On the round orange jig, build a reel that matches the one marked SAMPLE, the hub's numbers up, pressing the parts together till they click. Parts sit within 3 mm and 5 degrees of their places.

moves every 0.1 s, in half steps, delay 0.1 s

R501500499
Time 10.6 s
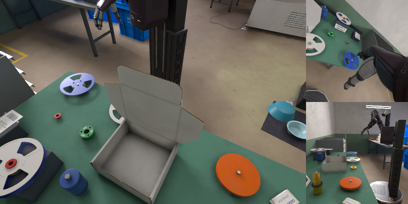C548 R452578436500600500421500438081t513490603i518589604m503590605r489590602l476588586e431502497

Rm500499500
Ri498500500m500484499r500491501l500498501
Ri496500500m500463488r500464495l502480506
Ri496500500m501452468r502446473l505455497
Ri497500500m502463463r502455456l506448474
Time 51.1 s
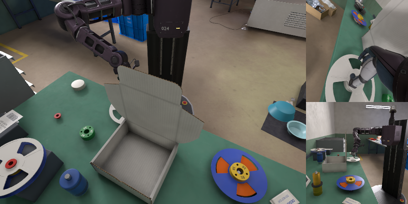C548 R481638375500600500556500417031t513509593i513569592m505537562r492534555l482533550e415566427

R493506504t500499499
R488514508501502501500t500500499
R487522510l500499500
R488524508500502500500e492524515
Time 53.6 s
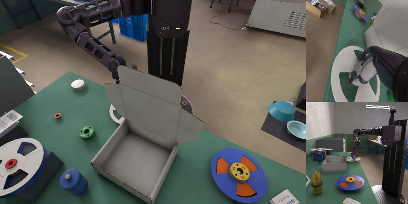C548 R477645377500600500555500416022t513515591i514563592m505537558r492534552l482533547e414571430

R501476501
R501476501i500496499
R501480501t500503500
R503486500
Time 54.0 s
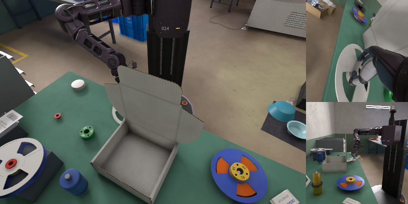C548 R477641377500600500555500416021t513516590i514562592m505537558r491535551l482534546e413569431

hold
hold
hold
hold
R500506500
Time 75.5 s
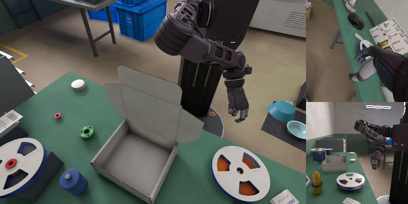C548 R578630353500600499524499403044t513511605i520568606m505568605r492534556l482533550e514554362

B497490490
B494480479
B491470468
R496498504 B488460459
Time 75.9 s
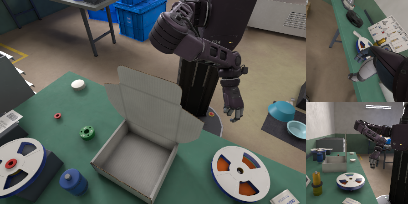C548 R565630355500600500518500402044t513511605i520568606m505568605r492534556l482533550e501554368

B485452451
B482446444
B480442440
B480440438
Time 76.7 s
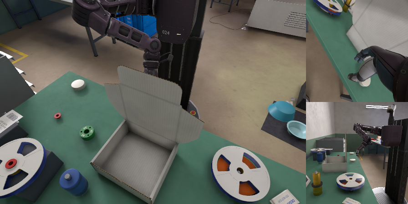C548 R485630387500600499483499401044t513511605i520568606m505568605r492534556l482533550e430554421

B487458457
B489466465
B493476475
B496487486
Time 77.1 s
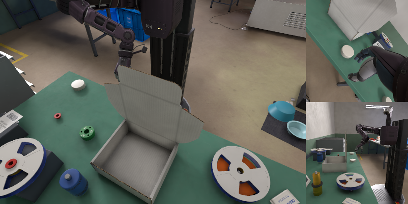C548 R465630402500600499473499404044t513511605i520568606m505568605r492534556l482533550e413554442

hold
hold
hold
R499500501
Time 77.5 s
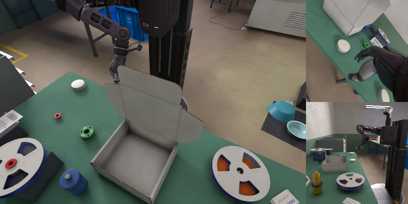C548 R463630403500600500472499404044t513511605i520568606m505568605r492534556l482533550e412554444

hold
hold
hold
R486502491500504500500
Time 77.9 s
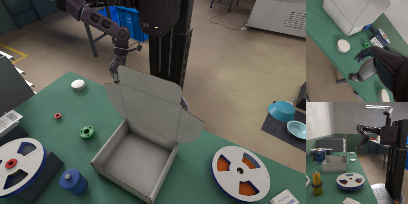C548 R462630403500600499472499404044t513511605i520568606m505568605r492534556l482533550e411554444

R465504481500510500500
R440508466500518500500
R421512454500524500500
R411512449500526500500
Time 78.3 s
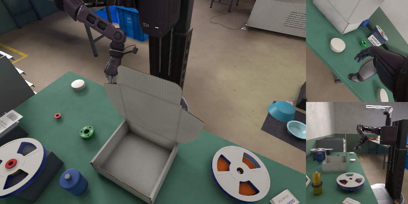C548 R452631398500600500462500407044t513511605i520568606m505568605r492534556l482533550e407555448

R407512448500526500500
R404514448500528500500
R405514446499528501500e497506503
R405512446500528503500
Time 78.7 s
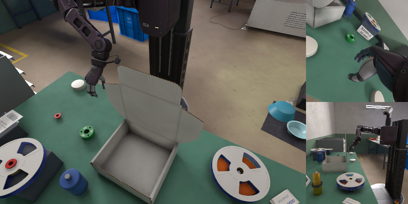C548 R431635387501600500444501417044t513511605i520568606m505568605r492534556l482533550e405557451

R407510445500528503500
R405512446499528501500
R407512448499526501500
R408512449499526501500
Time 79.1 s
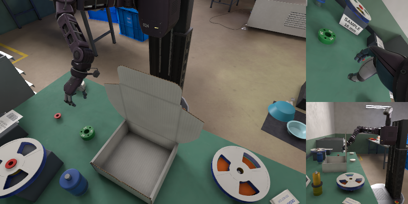C548 R407638374500600500427500432044t513511605i520568606m505568605r492534556l482533550e407561447

R416512452499526501500
R436508461499520501500
R458504473499512501500
R482502487499506501500
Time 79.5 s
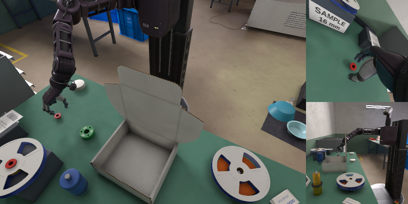C548 R392640365501600500418501443044t513511605i520568606m505568605r492534556l482533550e412568441

hold
R503498500
hold
R501500501
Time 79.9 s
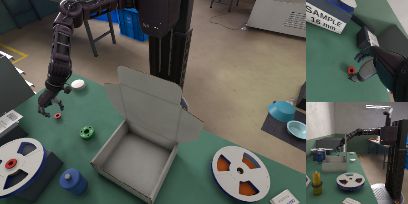C548 R392640365500600500417500444044t513511605i520568606m505568605r492534556l482533550e412569441

R496512507501500501500
R491524511
R493528510
R497526506
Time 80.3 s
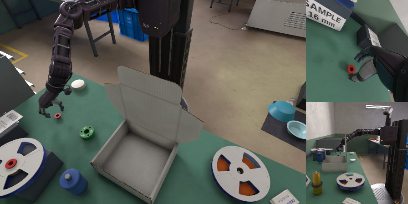C548 R390645366500600501417500444044t513511605i520568606m505568605r492534556l482533550e412571441

R500524503
R501522501
R503512500
hold
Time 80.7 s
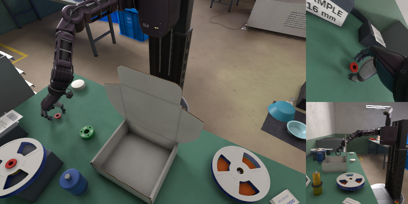C548 R390649367500600501417500444044t513511605i520568606m505568605r492534556l482533550e413575441

hold
Rt500505500i500495500m500495500
hold
Rt500505500i500495500m500495500
Rt500505500i500494500m500495500
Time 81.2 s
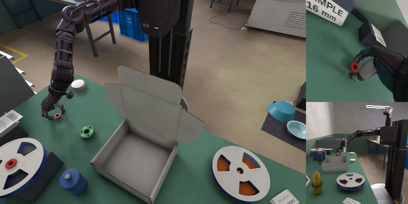C548 R390649366500600500417500444035t513515605i520563606m505563605r492534556l482533550e413575441

Ri500494500m500495500
Rt499504500i500494500m500495500
Rt499505500i500494500m500495500
Ri500494500m500495500
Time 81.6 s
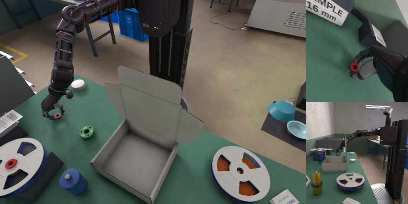C548 R390649366500600500417500444025t512519605i520556606m505557606r492534556l482533550e413575441

Rt500502499i500498499m500499499
Rt501506499i500498499m500498499r500500499l500500499
Rm500499499r500500498l500500498
R501496501t501508499i500497500m500497500r500500497
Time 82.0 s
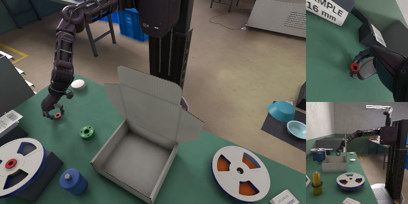C548 R390649367500600501417500444025t512519605i520556605m505557605r492534554l482533549e413575441

R501492501t501507499i499496499m500497499l501500498
R501486501
R503482500t501506499m500496499r500501498l500501498
R503478500
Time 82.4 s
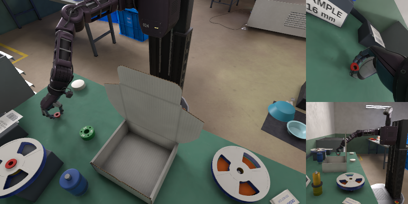C548 R390646367500600501417500444024t513520605i520556605m505557605r492534552l482533547e412573441

R503476500
R503476500
R504478502
R504486502
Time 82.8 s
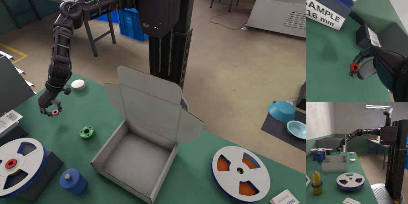C548 R390642367500600501417500444024t513519605i520555605m505557606r492535551l482534546e411570442

R501494501
hold
hold
R517496506500496500500
R536490512500490500500
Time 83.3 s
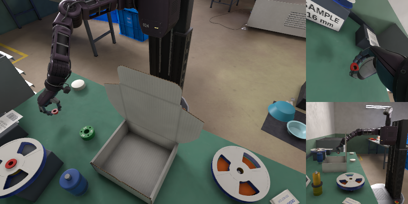C548 R390641367500600501417500444024t513519605i520555605m505557606r492535551l482534546e411569443

R556484521499484501500
R576478528500478500500
R587476534500474500500e485458522
R594476535500472500500
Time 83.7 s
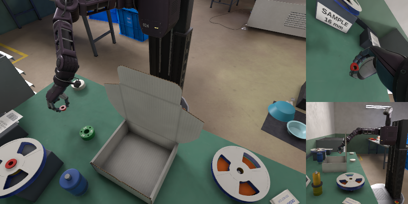C548 R405637372499600499428499431024t513519605i520555605m505557606r492535551l482534546e407562447

R594478535503472500500
R595478537503470500500
R594476535501470499500
R594476535501472499500
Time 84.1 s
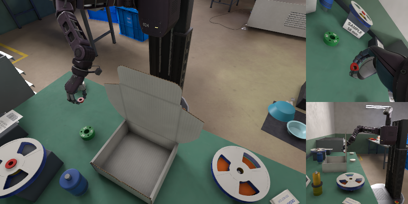C548 R425632380499600500444499417024t513519605i520555605m505557606r492535551l482534546e406556450

R594476535501472499500
R595476534500472500500
R590476534500472500500
R584478531501474499500
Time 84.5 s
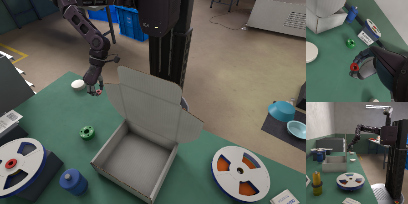C548 R445627387499600499462499408024t513519605i520555605m505557606r492535551l482534546e408552448

R566484523501480499500e517480486
R543490517500486500500
R522494509
hold
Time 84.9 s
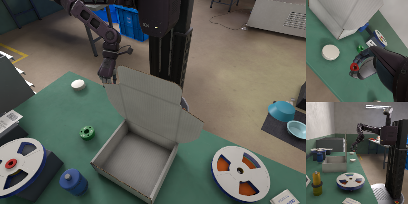C548 R455625391499600499472499404024t513519605i520555605m505557606r492535551l482534546e411549446

R503500500501500499500
hold
hold
hold
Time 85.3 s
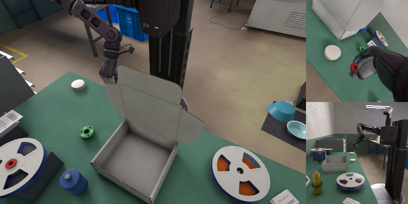C548 R455625391500600500472500404024t513519605i520555605m505557606r492535551l482534546e411549446

B500503506
B501508516
B501513527
B502519538
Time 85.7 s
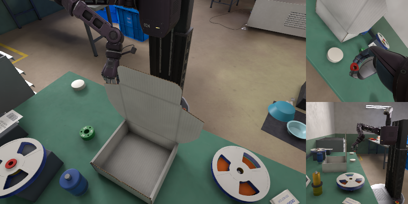C548 R464625385500600500478500402024t513519605i520555605m505557606r492535551l482534546e415549440

B502523548
Rt500506499i500497500 B502527556
B502531563
B502534569
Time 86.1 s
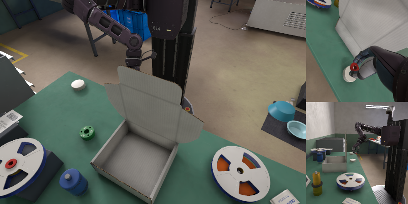C548 R494625372500600500496500400024t513519605i520556606m505557606r492535551l482534546e435549418

B502536574
B501537576
B501537576
B502537577
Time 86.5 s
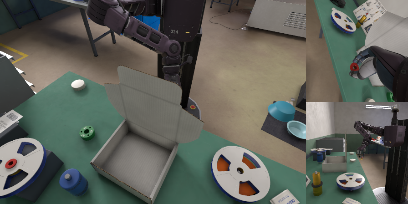C548 R537625363500600500519500402024t513519605i520556606m505557606r492535551l482534546e468549395

B502536574
B502534570
B502531563
B502527556
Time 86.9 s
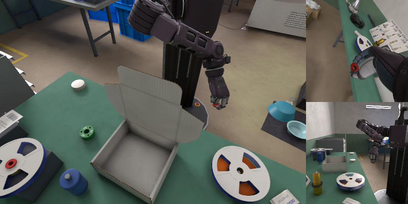C548 R571625363500600500537500407024t513519605i520556606m505557606r492535551l482534546e502549380

B501523548
B501519539
B501513528
B501508516
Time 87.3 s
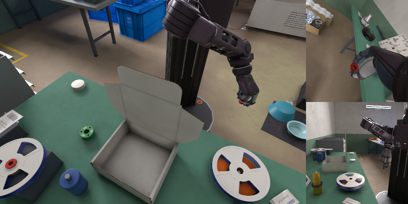C548 R595625367500600500549500413024t513519605i520556606m505557606r492535551l482534546e523549375

hold
hold
R493498487499504499500 B500500500
R487498468499510499500
